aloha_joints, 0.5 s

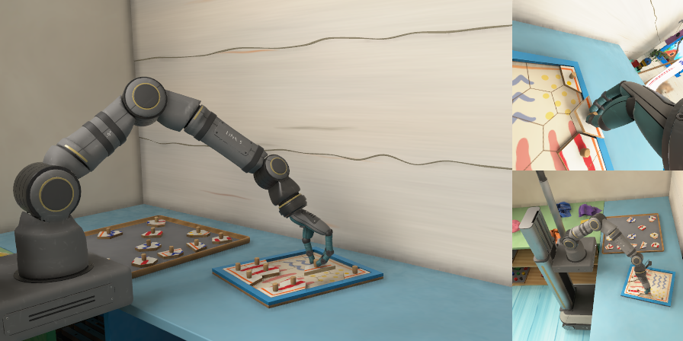R joints 6 46 -24 86 -17 28 64, 533 -271 823, -1 5 -100, 35 -93 -5, 5, tips 13 30 104, 17 47 104, 3 47 104. Torso joints 499. Base. Camera -424 -1091 1228, 68 71 -16, 72 -69 -3
[0.102, 0.800, -0.424, 1.509, -0.304, 0.488, 1.111, 0.06, 0.013, 0.030, 0.104, 0.017, 0.047, 0.104, 0.003, 0.047, 0.104, 0.499, 0.000, 0.000, 0.000]

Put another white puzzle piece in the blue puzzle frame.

[0.104, 0.826, -0.435, 1.480, -0.298, 0.504, 1.130, 0.00, 0.012, 0.036, 0.103, 0.017, 0.044, 0.104, 0.003, 0.043, 0.103, 0.499, 0.000, 0.000, 0.000]
